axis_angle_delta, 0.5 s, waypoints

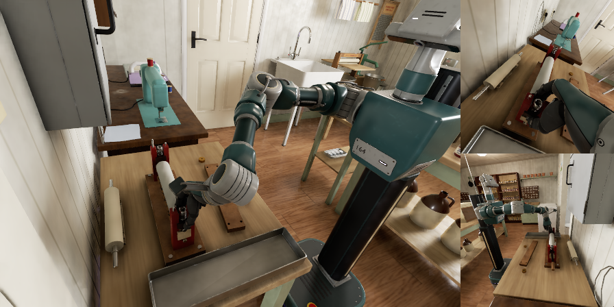R 660 -51 873, 28 0 -96, 0 -100 0, 34, tips 14 22 125, 24 71 125, 6 71 126, -10 40 66, -21 39 60. Base. Camera 765 343 1339, -40 -74 -55, -90 42 10

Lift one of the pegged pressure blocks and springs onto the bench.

position: 0.0 0.2 -0.3; rotation: 0.86 0.10 0.49 0.6; gripper: 1.5; thumb: 0.2 2.6 -0.8; index: -0.1 -1.2 -0.3; middle: 0.0 -1.3 -0.5; ring: 0.0 0.0 -0.3; little: 0.0 0.0 -0.3
